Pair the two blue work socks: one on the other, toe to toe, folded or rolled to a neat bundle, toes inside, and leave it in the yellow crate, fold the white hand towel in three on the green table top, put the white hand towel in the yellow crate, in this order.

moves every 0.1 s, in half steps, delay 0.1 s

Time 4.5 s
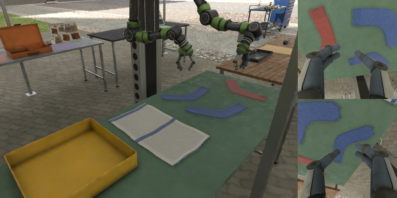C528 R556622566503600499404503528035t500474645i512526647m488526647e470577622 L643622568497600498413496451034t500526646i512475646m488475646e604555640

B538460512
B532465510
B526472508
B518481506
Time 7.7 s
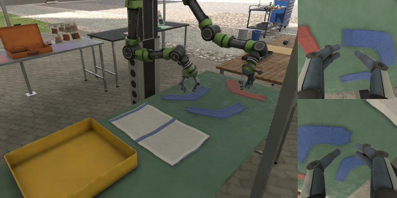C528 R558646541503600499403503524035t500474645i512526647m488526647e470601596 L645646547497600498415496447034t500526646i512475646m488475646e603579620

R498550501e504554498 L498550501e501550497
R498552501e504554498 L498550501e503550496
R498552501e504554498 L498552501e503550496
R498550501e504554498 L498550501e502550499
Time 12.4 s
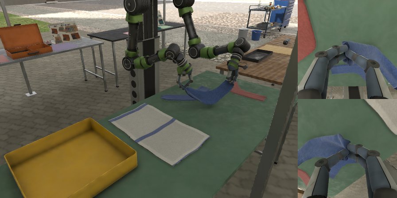C528 R548642550504600499400504506000t500495642i512508645m488507644e465617601 L624642567498600497429496430000t500504641i512493644m488492644e582614642

R430496547500474500500 L413498615503478501500
R445498537500480500500 L430498592501482502500
R458498528500486500500 L448498570501486502500
R475500517 L469498541
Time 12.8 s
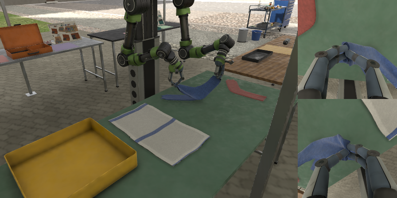C528 R538642557504600500400504493000t500495642i512508645m488507644e457613610 L611642584498600497438496422000t500504641i512493644m488492644e568619657

R488500508501496502500
hold
hold
hold
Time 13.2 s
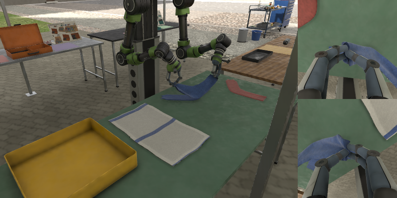C528 R537642558503600500400503491000t500495642i512508645m488507644e456613611 L609642586498600497439496421000t500504641i512493644m488492644e566619659

hold
R490518519 L490518521
R483538536 L483538538
R476556553 L477556555
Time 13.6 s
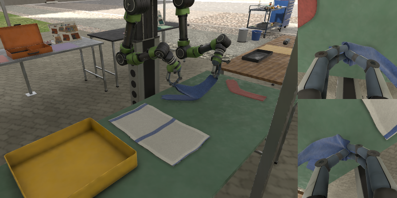C528 R536645560503600500400503491000t500495642i512508645m488507644e453612612 L609645589498600497439496421000t500504641i512493644m488492644e564619662

R472560559 L474562558
R471564562 L473564561
R473564561 L473566561
R474564558 L474564558
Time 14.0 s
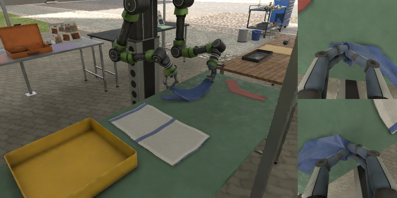C528 R531655570503600500400503491000t500495642i512508645m488507644e440605614 L604655599498600497439496421000t500504641i512493644m488492644e554619671

R473564557 L476564558
R476558550 L477558552
R480552544 L481552546
R483544538 L483544538
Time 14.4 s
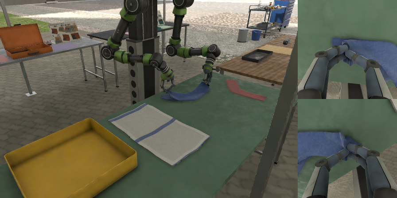C528 R527665579503600500400503491000t500495642i512508645m488507644e429600609 L600665608498600497439496421000t500504641i512493644m488492644e546617677

R485538532m500488495 L488538533
R478524523t500505497i500495497m500495497 L499524530t500496498i500505497m500505497
R473510514t500489502i500509501m500509501 L510510528t500513503i500490501m500491501
R479500507t500478504i500519502m500519502 L511500521t500524505i500481502m500482502
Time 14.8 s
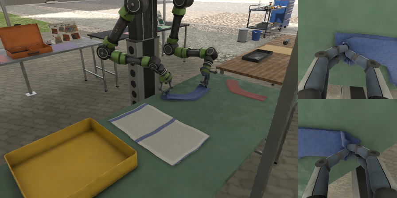C528 R524670583503600500400503491000t500493642i512509645m488509644e424598604 L600670613498600497439496421000t500506641i512491644m488490644e542616678

Rt500476504i500521502m500521502 Lt500525504i500480502m500480502
Rt500485502i500513501m500514501 Lt500515502i500487501m500487501
Rm500506500
L502500499
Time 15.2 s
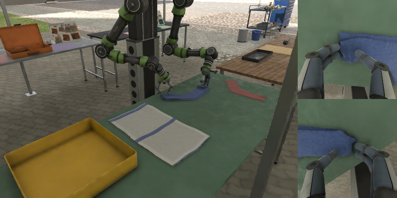C528 R523670583503600500400503491039t500471646i512528647m488528646e422597604 L601670615498600497439496421039t500529645i512472646m488472646e541616678

hold
hold
hold
R502500499 L502500499
hold
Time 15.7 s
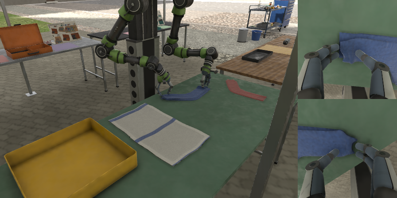C528 R523670583503600500400503491040t500471646i512528647m488528646e422597604 L601670614498600497439496421040t500529645i512472646m488472646e541616678

hold
hold
hold
R500482500500500496500 L501482502498500501500
R498466501501500493500 L502464504495500503500
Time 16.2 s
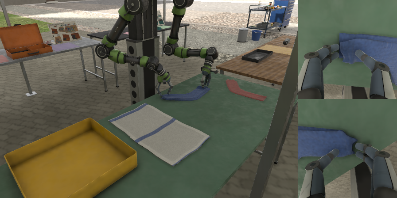C528 R523670583503600500400503491040t500471646i512528647m488528646e422597605 L601670614498600497439496421040t500529645i512472646m488472646e542616678

R499460503502500490500 L502460508492500506500
R497468504501500488500 L500470513490500507500
R499482503 L500484513
hold
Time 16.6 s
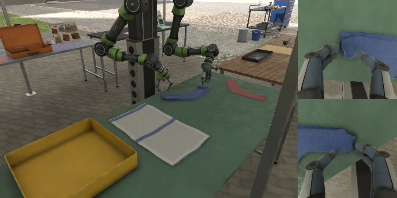C528 R523664584509600501401509491040t500471646i512528647m488528646e420593609 L601664616494600492439490421040t500529645i512472646m488472646e540616676

R501498502501500497500 L501498502498500501500
hold
hold
R500500500
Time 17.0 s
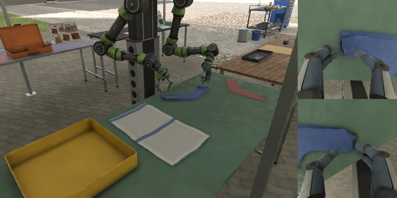C528 R523664584511599501401511491040t500471646i512528647m488528646e420593609 L601664616494599491439490421040t500529645i512472646m488472646e540616676

hold
hold
hold
R503518501 L502520499
R504538500500502500500 L504540495
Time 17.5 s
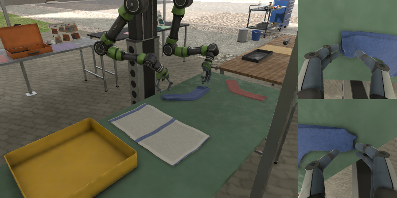C528 R523664584511599501401511491040t500471646i512528647m488528646e420593609 L601664616494599491439490421040t500529645i512472646m488472646e540616676

R504552500 L505552493
R504554500500504500500 L505552493500498500500
R502548499 L503548496
R502542499t500503500i500497500m500497500 L499542498t500497500i500503500m500503500
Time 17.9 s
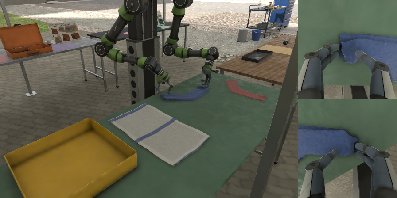C528 R523672584510599501401510493040t500471646i512528647m488528646e422595607 L602672615494599492439489421040t500529645i512472646m488472646e541617676

R504526500t500505499i500496500 L498528496t500495499i500504500m500504500
R505514502t500503500 L495514496t500497500i500502500m500502500
R510514502t500504500i500497501m500496501 L494514492t500496501i500504501m500504501
R512512501t500504500i500497501 L494514492t500496501
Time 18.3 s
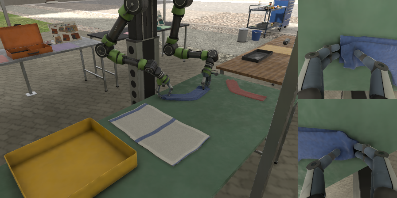C528 R524675584510599500401510493033t500474645i512523646m488526645e423596606 L602675615495600492440491421035t500526645i512474646m488473646e542617676

R512512501t500505500i500497501 L493514490t500495500
R512512501t500505500i500498501m500494501 L491514491t500494500i500504501m500507501
R512512501t500504500i500498501m500497501 L491514491m500504501
R512512501t500505500i500498501m500494501 L491512491t500495500i500508501m500507501
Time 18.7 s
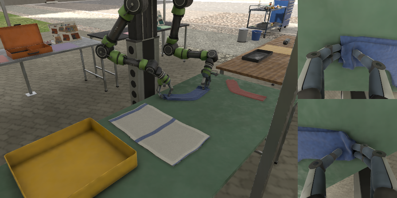C528 R525675584510600501401510493023t500480645i512518645m488522645e423597604 L601675613495600492439491421025t500520646i512477646m488478646e542617677

R512510501t500504500i500498501m500498501 L491512491t500496500i500504501m500504501
R512510501t500504500i500498501m500494501 L493512490t500495500i500507501m500507501
R512510501t500504500i500498501m500492501 L494512492t500496500m500504500
R512510501t500503501i500498501m500497501 L494512492t500496500i500504500m500504500
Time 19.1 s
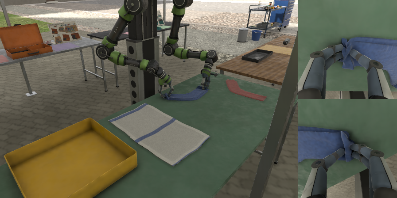C528 R527675584510599501401510493012t500486644i512514645m488516646e424598602 L600675612495600492440490421012t500513645i512484646m488485646e542617677

R510510502t500502501i500498501m500497501 L492512493t500496500i500505500m500504500
R509510500t500502501i500498501m500497501 L492512493t500497501
Rt500502501i500498501 Lt500498501i500504500m500504500
R504510500t500502501i500497501m500496500 Lt500498501i500504500m500504500
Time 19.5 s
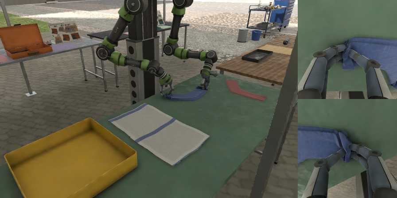C528 R529675584511599501401511493003t500491644i512511646m488512646e425599601 L599675611494599491440490421003t500508644i512488646m488488646e542617678

Rt500503501i500497501m500496500 Lt500497501i500505500m500504500
Rt500498501i500496501m500495500 Lt500502501m500505500
Ri500495500 Li500506500
Ri500501500m500494500 Li500502499m500506499
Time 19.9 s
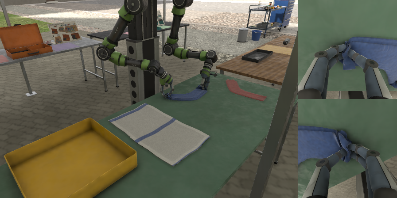C528 R529675584511599501401511493001t500491645i512508647m488510647e425599601 L599675611495599491440490421002t500508645i512489647m488489647e542617678

R506502499i500502500m500494500 Lm500506499
R518480495499498503500m500494499 Lm500506499
R539452493498496505500m500493499 Li500502499m500502499
R563422492497490511500t500503499i500498499m500496498 Lt500492497i500508497m500507497
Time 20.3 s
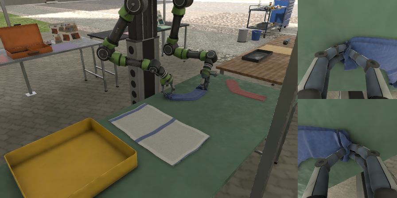C528 R531672584510600500401510492003t500489646i512511647m488507648e426601600 L599675611494599491440490421001t500509645i512489647m488491647e542617678

R588410491494480519500t500512494i500491496m500490495 Lt500484492i500515494m500514494
R607416490492470529500t500520489i500484493m500484491 Lt500479488i500519491m500519491
R620436492491462539500t500523487i500482492m500480490
R622462500491458548500
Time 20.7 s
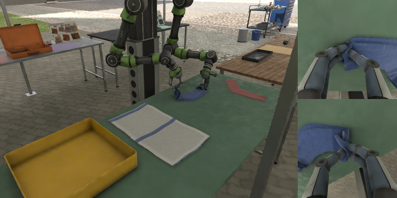C528 R547659582496600497403495477000t500491645i512507645m488506647e448613593 L599675610494599491440489421000t500507644i512491646m488492646e542617678

R613488509493460551500
R596514516495466547500
R577532519497474538500
R557542518499484525500 Lm500517492
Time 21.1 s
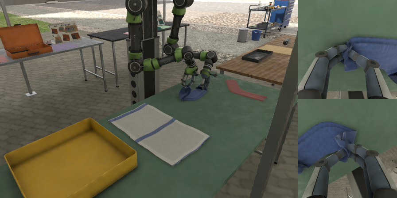C528 R564660584470595490415468459000t500491644i512507646m488507647e482619588 L599675610494599491440489421000t500507644i512491646m488492646e542616678

R541542515500490513500
R531540511
R527532509501498502500t500519490i500487493m500483491
R524518508t500506496i500498498m500495496
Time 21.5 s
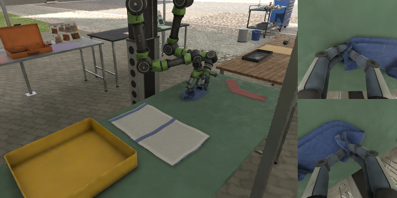C528 R570666586464593488419463455000t500491644i512507646m488507647e491619588 L599675610494599491440489421000t500507644i512491646m488492646e542617678

R519504506t500490500i500512500m500511499
R512498505t500483501i500518501m500518499
Rt500481502i500518501m500519500
Rt500489502i500510501m500512501
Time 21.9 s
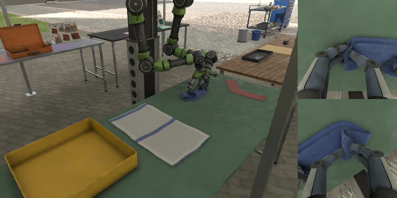C528 R573667587464593488419463455027t500477645i512522646m488521646e493619588 L599675610494599491440489421000t500507644i512491646m488492646e542617678

Rt500496500i500503500m500504500
hold
Rt500501500
R499484498t500492500i500509500m500509500 L495496496
R500454496502500499500t500483500i500517500m500517500 L486472487502502499500
R495432469506500495500t500476500i500524500m500524500 L470442468505506493500
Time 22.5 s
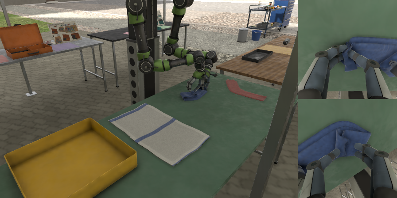C528 R573666586464593488419463455043t500469645i512529646m488529646e493619588 L598675610494599491440489421000t500507644i512491646m488492646e542617678

R485430422512500489500t500474500i500527500m500527500 L450412447511512486500
R473444381515500485500t500475500i500528500m500528500 L432406429517520476500
R466460360515500481500t500480500i500523499m500523499 L418416416524528467500
R466468351513500477500i500514499m500514499 L409438412530534462500
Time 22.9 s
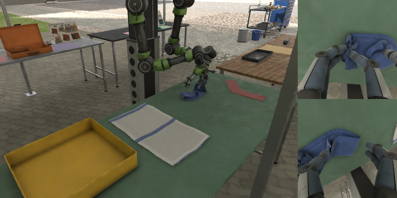C528 R571655573471595495417472453107t500438646i512562647m488562647e491619585 L591662601503600499433501426000t500507644i512491646m488492646e549617682

R467472348510500472500t500492500 L406460414534534458500
R467472348507500470500m500502500 L402482423535532459500
R469474356502500470500 L403504435534528462500
R472476375498500474500 L412520447531522468500
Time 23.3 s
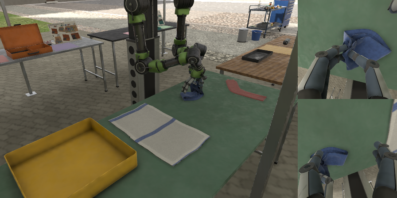C528 R566650548487599502413489451126t500427646i512572646m488572646e489619583 L576656587528595516424532443000t500506643i512491646m488492646e560619669

R476482402495500478500 L428530461522514477500
R483486432496500484500 L445534472513508486500
R491492464 L461536482506504495500
L470532486504504498500t500483491i500516492m500516492
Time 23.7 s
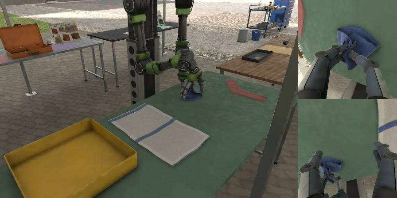C528 R562647531500600501413500451126t500427646i512572646m488572646e489619580 L564660581543587525426550455000t500506643i512491646m488492646e560619659

L476520488t500495496i500506496m500505496
L481508490t500512502i500491500m500491500
L488500495t500520503i500485501m500484501
Lt500521503i500483501m500483501
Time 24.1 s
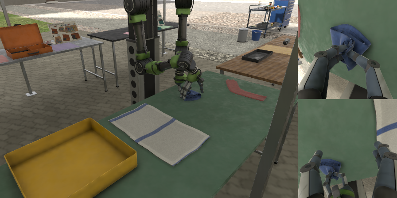C528 R562647530500600500413500451126t500427646i512572646m488572646e489619580 L560664578544586525425551457006t500511644i512487646m488488646e560619656

Lt500512501i500490501m500489501
Lt500504500i500496500m500496500
hold
Lt500499500
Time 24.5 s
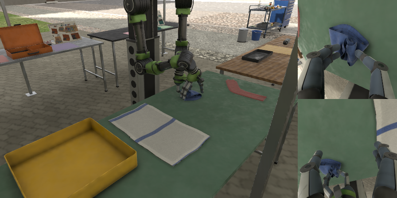C528 R562647530500600500413500451126t500427646i512572646m488572646e489619580 L560664578543586525425550457034t500526646i512475647m488475647e560619656

hold
hold
hold
R499498503 L499498503
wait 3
R501498520480478497500 L499474503500498500500
R501498538460452496500 L505448504497496504500
R502496555441426494500 L531430516494484514500
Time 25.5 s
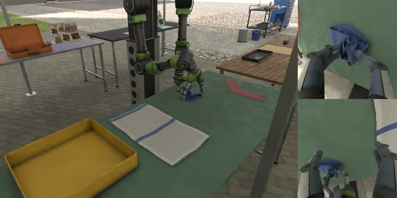C528 R562647531501600495416498446126t500427646i512572646m488572646e487619583 L560662578543587526425550456034t500526646i512475647m488475647e560619656

R502496564432412495500 L566432531489472526500
R501494567429404494500 L601448547483464533500
R503496566430400496500 L621464557477460534500
R501496563434398498500 L630476559472458533500
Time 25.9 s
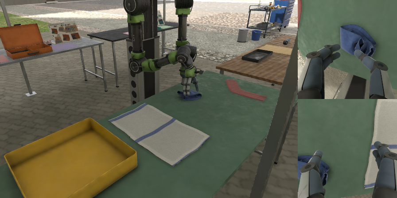C528 R563646541516590460451472417126t500427646i512572646m488572646e474619592 L571651583525594524427535442034t500526646i512475647m488475647e561619663

R501496558437400501500 L630480559469458527500
R500496556442400501500 L619484556468462521500
R499498555445402503500 L603486548470466516500
R498498553446402505500 L581490539476474510500
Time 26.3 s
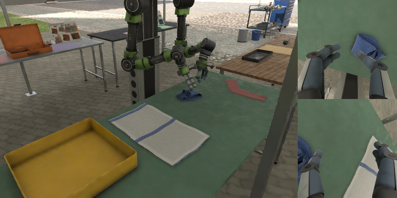C528 R564645550544573447502441419126t500427646i512572646m488572646e461617596 L592648592504599510439511421034t500526646i512475647m488475647e557619670

R499498550450404508500 L559492528482480505500
R500496547451406510500 L534496518
R501496546455406512500 L515498508496494500500
R503496546455406514500
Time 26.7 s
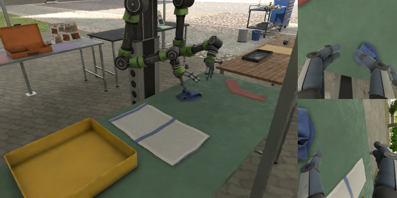C528 R565644559568561459542422454126t500427646i512572646m488572646e452614596 L602647597500600500448500414034t500526646i512475647m488475647e555619671

R503494546456406516500
R503494546457408518500
R503494546456408520500
R505494545457406522500
